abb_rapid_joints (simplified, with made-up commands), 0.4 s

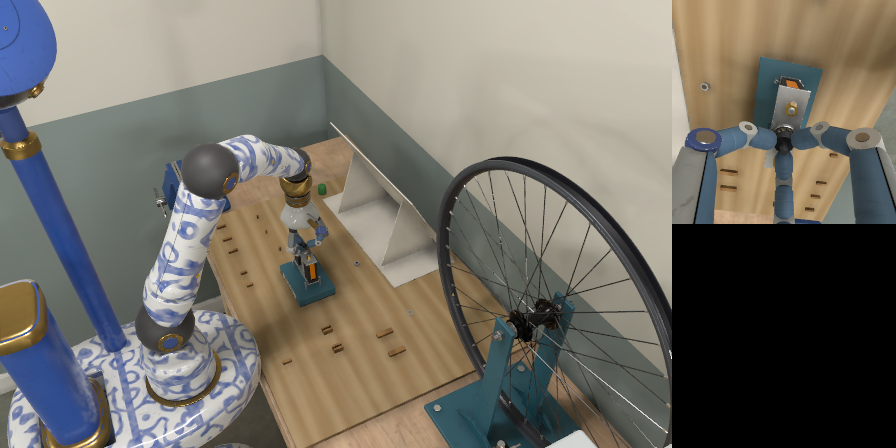R joints 2 22 37 111 -16 52 -118, 423 195 142, 0 0 -100, -94 33 0, 16, tips 0 -17 133, 15 8 133, -12 7 133. Torso joints 582. Base. Camera 87 -810 1140, 29 69 -66, 90 -43 -4
MoveAbsJ [2.2,21.7,36.6,111.3,-16.3,52.4,-118.1], v10, fine, tool0;
g_MoveTo 15.8;
Set_thumb [0.0,-16.8,133.0];
Set_index [14.7,8.2,132.8];
Set_middle [-12.2,7.0,133.3];
Set_torso [582.0];
Set_base [0.0,0.0,0.0];

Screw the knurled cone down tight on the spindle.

MoveAbsJ [-6.1,20.0,26.2,111.2,-11.2,51.5,-72.7], v150, fine, tool0;
g_MoveTo 0.1;
Set_thumb [0.0,-8.4,128.4];
Set_index [4.2,2.6,127.1];
Set_middle [-4.6,2.5,127.0];
Set_base [0.0,-0.1,0.0];
